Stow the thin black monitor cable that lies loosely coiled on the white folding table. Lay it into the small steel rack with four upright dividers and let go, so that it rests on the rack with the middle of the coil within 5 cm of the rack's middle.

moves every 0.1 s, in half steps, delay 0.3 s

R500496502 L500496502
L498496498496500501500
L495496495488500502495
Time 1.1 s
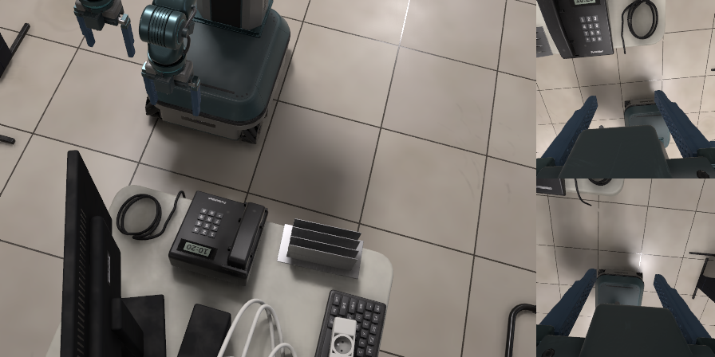C565 R424764451499600500404499527080e426701476 L463764415500600500403500526080e468701439

L490494490480502504500
L487490486475502507500
L484486481469502510500
L482480479465502511495
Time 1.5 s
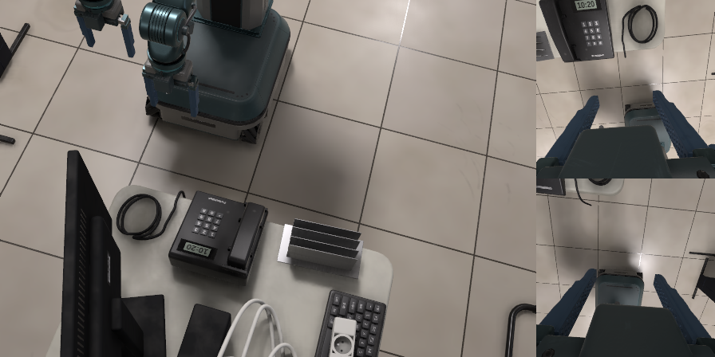C565 R424764451499600500404499527080e426701476 L462764414499600495403500526075e468701440

L482474479463502511500
L482470479463502511500
L479464477463502511500
L479458477463502511495
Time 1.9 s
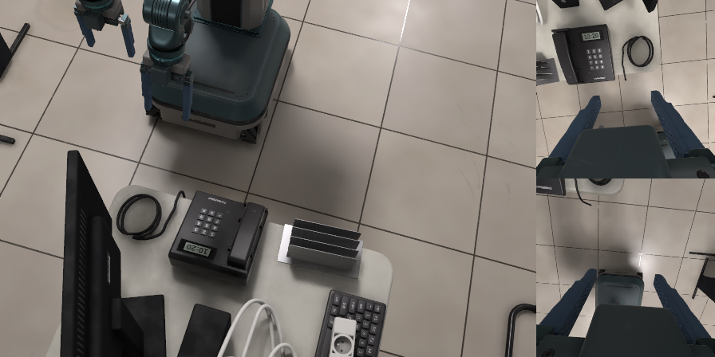C565 R424764451499600500404499527080e426701476 L458761409491595470404500527070e470701452

L480454479463502511500
L482450479463502511500
L482444479463502511500
L482440479463502511495
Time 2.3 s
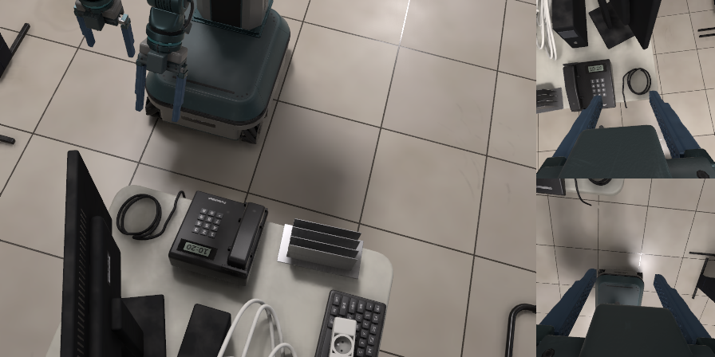C565 R424764451499600500404499527080e426701476 L454753404484584448404500529065e470701461

L482442483465502511500
L485446485469502510500
L488452488475502509500
L490462492481502506500
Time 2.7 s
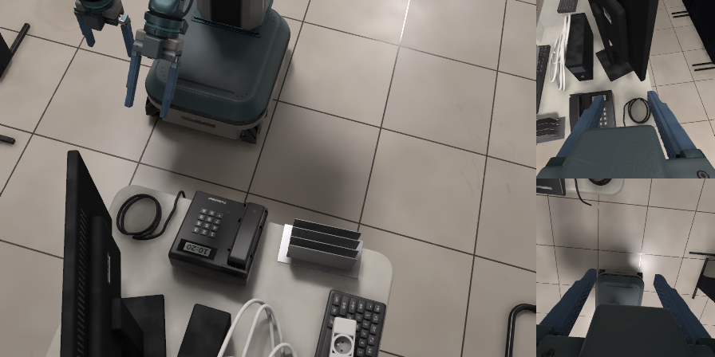C565 R424764451499600500404499527080e426701476 L450743399478567429405500530060e471701468

L493470495487500505500
L496478499491500504500
L498486500
hold
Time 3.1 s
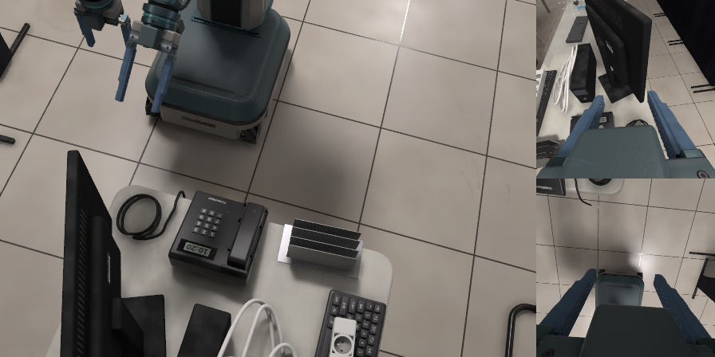C565 R424764451499600500404499527080e426701476 L448736397474556421405500531060e471701470

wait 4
L501496504
hold
L501494504
hold
hold
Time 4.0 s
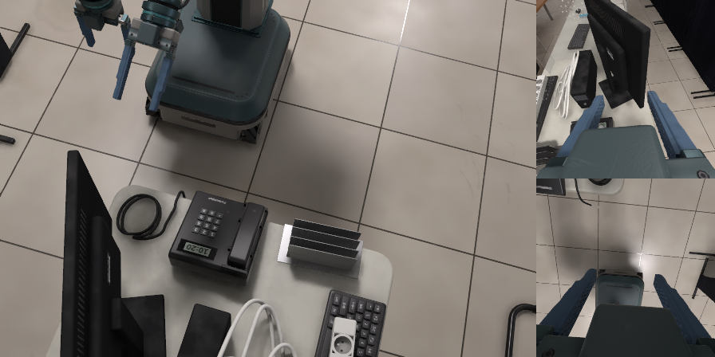C565 R424764451499600500404499527080e426701476 L448734396474553419405500531060e471701471

L500496502500500500500
R500500502 L500500502
R500506502 L500506502
R500514502e500516500 L500512502e498516500
R500520502e500524500 L500520502e498524500
R500526502e500530500 L500526502e498530500
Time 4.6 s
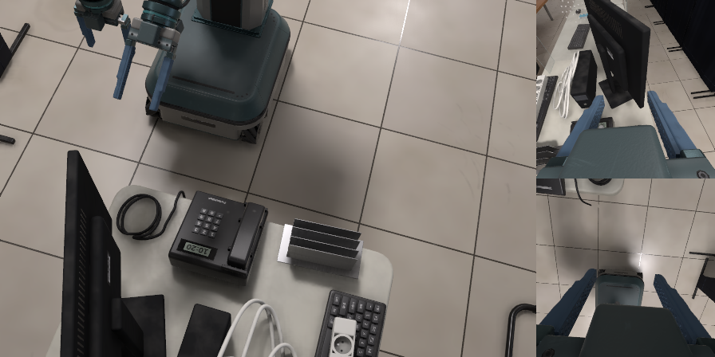C565 R424764451499600500404499527080e426702476 L448735397474553419405500531060e471702471

R500534502e500538500 L500534502e498538500
R500540502e500542500 L500540502e498542500
R500546502e500546500 L501546504e498546498
R500552502e500546500 L501550504e497546496
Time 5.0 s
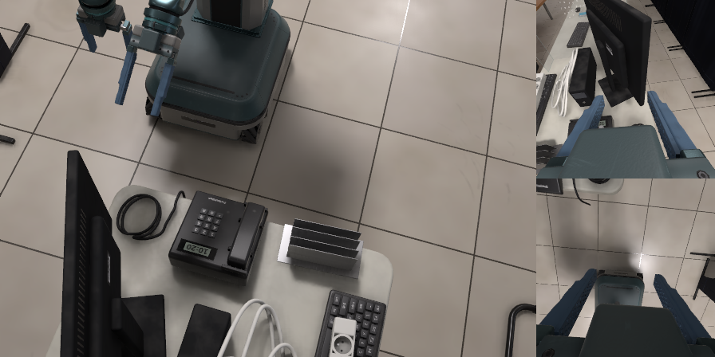C565 R424769451499600500404499527080e426705475 L448740397474553419405500531060e471705471

R500554502e500546500 L498552502e497546494
R500558502e500546500 L498554502e497546494
R500554502e500546500 L500548502e497546496
R500556502e500546500 L500548502e500546498
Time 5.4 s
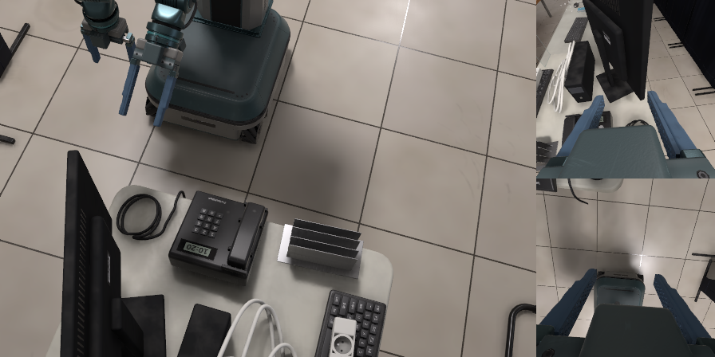C565 R424780451499600500404499527080e426717475 L448751397474554420405500531060e471717471

R500558502e500546500 L500550502e500546498
R498556502e500546500 L500548502496500501500e500546498
R498556502e498546500 L500546502e500546498
R500556502e500546500 L500548502e500546498
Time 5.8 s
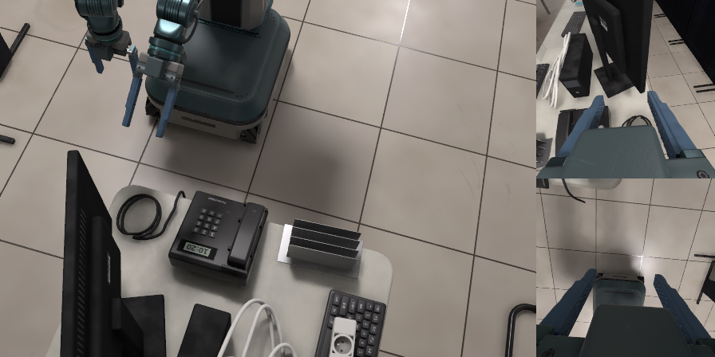C565 R424790451499600500404499527080e426727475 L448762397474554420405500531060e471727471

R500556502e500546500 L500548502e500546498
R500556502e500546500 L500548502e500546498
R500558502e500546500 L500550502e500546498
R500558502e500546500 L500550502e500546498
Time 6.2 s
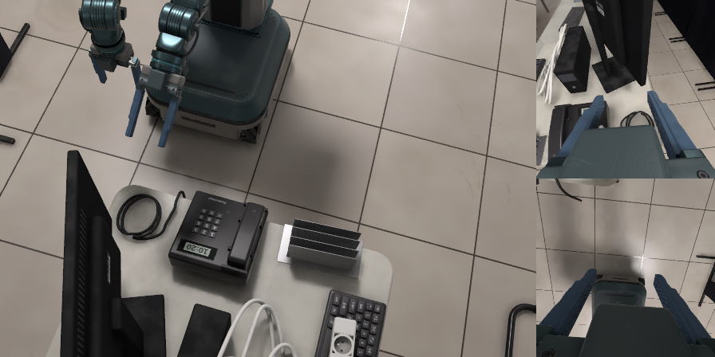C565 R424800451499600500404499527080e426737475 L448772397474554420405500531060e471737471

R500556502e500546500 L500546502e500546498
R500556502e500546500 L500546502e500546500
R500556502e500546500 L500548502e500546498
R500558502e500546500 L500550502e500546498
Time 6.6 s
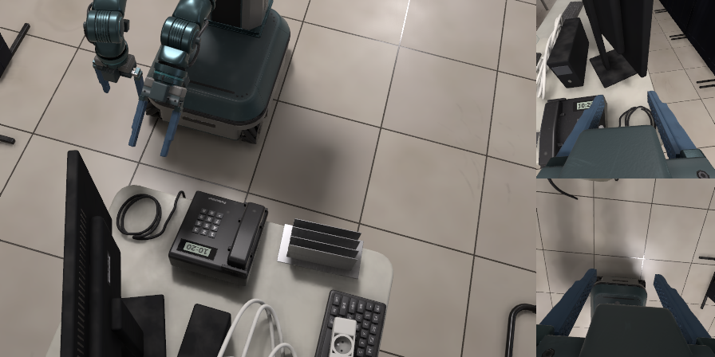C565 R424810451499600500404499527080e426747476 L448782397474554420405500531060e471747471

R500558502e500546500 L500550502e500546498
R500558502e500546500 L500550502e500546498
R500554502e500546498 L500546502e500546500
R500558502e500546498 L500550502e500546498
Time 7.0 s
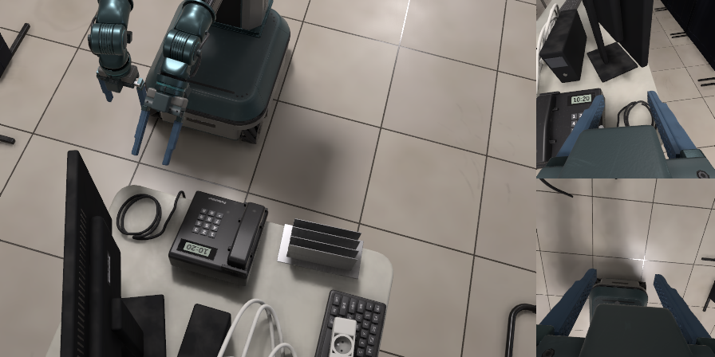C565 R424820451499600500404499527080e426757476 L448792397474554420405500531060e471757471

R500558502e500546498 L498550502e498546498
R500556500e500546498 L498548502e498546498
R500558500e500546498 L500548502e500546498
R500556502e500546500 L500546502e500546500
